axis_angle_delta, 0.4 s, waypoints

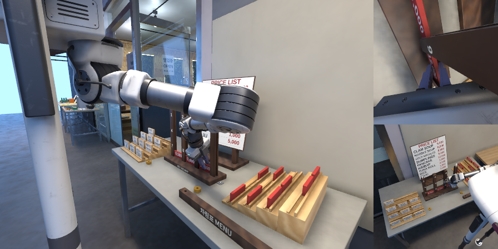R 659 29 56, 43 0 -90, 90 1 43, 16. Base. Camera 131 -537 391, 59 79 -18, 80 -60 -1

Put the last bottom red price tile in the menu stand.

position: 0.2 -0.1 -0.6; rotation: -0.94 0.31 0.12 0.4; gripper: 3.1
